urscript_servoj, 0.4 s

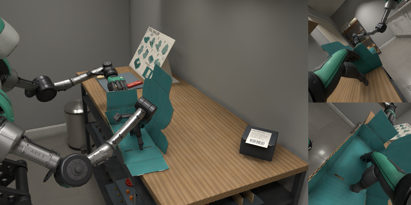R joints 61 19 -34 78 69 -85 -55, 591 -56 795, 7 1 -100, 6 100 1, 96, tips 16 -7 123, 21 106 124, 4 106 125, -13 107 121, -28 105 102. L joints 61 27 -10 56 102 -102 -80, 588 199 866, -2 -61 -80, 3 80 -61, 77, tips 15 0 124, 21 -93 125, 4 -91 125, -13 -93 121, -28 -97 106. Torso joints 161. Base. Camera 216 -1054 1452, 37 83 -42, 91 -40 1
servoj([1.0670, 0.3274, -0.6016, 1.3600, 1.1980, -1.4892, -0.9574]) # right
rq_move(0) # right
set_thumb([0.016, -0.007, 0.123]) # right
set_index([0.021, 0.106, 0.124]) # right
set_middle([0.004, 0.106, 0.125]) # right
set_ring([-0.013, 0.107, 0.121]) # right
set_little([-0.028, 0.105, 0.102]) # right
servoj([1.0591, 0.4643, -0.1794, 0.9791, 1.7878, -1.7780, -1.3995]) # left
rq_move(49) # left
set_thumb([0.015, 0.000, 0.124]) # left
set_index([0.021, -0.093, 0.125]) # left
set_middle([0.004, -0.091, 0.125]) # left
set_ring([-0.013, -0.093, 0.121]) # left
set_little([-0.028, -0.097, 0.106]) # left
set_torso([0.161])
set_base([0.000, 0.000, 0.0000])

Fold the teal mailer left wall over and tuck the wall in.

servoj([1.0649, 0.3224, -0.6123, 1.3375, 1.1906, -1.4877, -0.9671]) # right
set_thumb([0.015, -0.007, 0.123]) # right
set_middle([0.004, 0.108, 0.125]) # right
set_little([-0.028, 0.104, 0.102]) # right
servoj([1.0066, 0.3765, -0.1612, 1.0459, 1.8130, -1.7033, -1.3623]) # left
rq_move(255) # left
set_thumb([0.018, -0.039, 0.115]) # left
set_index([0.021, -0.069, 0.123]) # left
set_middle([0.004, -0.076, 0.124]) # left
set_ring([-0.013, -0.086, 0.121]) # left
set_little([-0.028, -0.091, 0.109]) # left
